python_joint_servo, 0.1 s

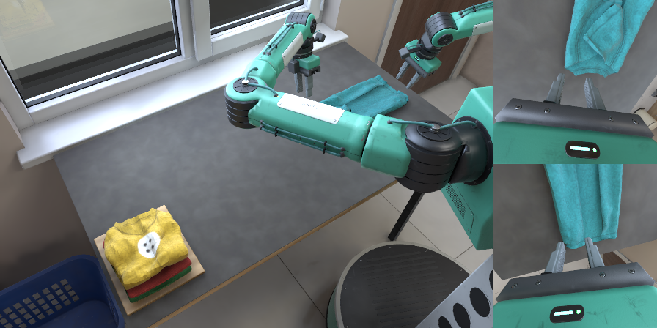R joints 105 20 -111 104 89 -65 -30, 566 -4 116, 19 9 -98, 89 40 21, 36. L joints 80 53 -82 91 98 -97 -27, 582 328 99, -25 -12 -96, -87 -40 28, 36. Torso joints 503. Base. Camera -366 687 921, 63 -12 -77, -16 -99 2
right.servo_j([1.828, 0.343, -1.933, 1.814, 1.556, -1.138, -0.527])
right.gripper.move(0.036)
left.servo_j([1.403, 0.929, -1.434, 1.582, 1.716, -1.702, -0.474])
left.gripper.move(0.036)
torso.move(0.503)
base.move(0.000, 0.000, 0.000)

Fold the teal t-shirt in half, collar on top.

right.servo_j([1.819, 0.266, -1.929, 1.812, 1.533, -1.132, -0.442])
left.servo_j([1.397, 0.928, -1.436, 1.582, 1.712, -1.694, -0.475])
torso.move(0.505)
